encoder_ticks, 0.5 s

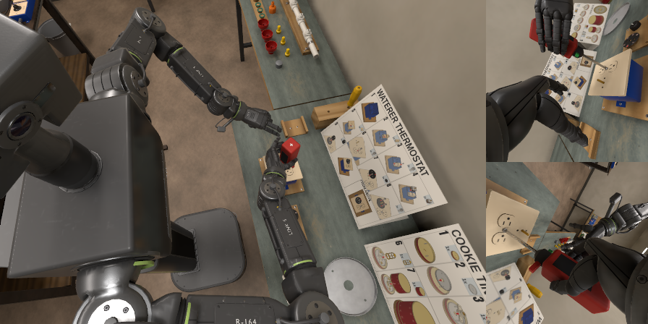R joints 71 21 -111 107 -15 -27 5, 455 126 236, 84 39 -37, -47 87 -16, 36, tips 18 10 104, 17 60 106, 2 58 106, -10 56 102, -24 83 88. L joints 11 77 -57 125 -24 -27 66, 418 260 182, 45 7 -89, -71 62 -32, 81, tips 13 10 103, 20 -89 104, 5 -90 105, -8 -33 55, -18 -33 50. Torso joints 939. Base. Camera 286 -184 953, 3 40 -92, 98 -20 -6
2857,2286,782,3265,1878,1736,2105,36,18,10,104,17,60,106,2,58,106,-10,56,102,-24,83,88,2173,2926,1397,3469,1779,1739,2793,81,13,10,103,20,-89,104,5,-90,105,-8,-33,55,-18,-33,50,939,0,0,2048

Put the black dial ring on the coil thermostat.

2874,2291,776,3271,1887,1757,2100,21,15,38,98,17,49,104,3,48,103,-11,52,101,-24,83,88,2169,2927,1399,3471,1771,1738,2799,81,13,10,104,20,-89,105,5,-90,105,-8,-34,55,-17,-33,50,940,0,0,2048
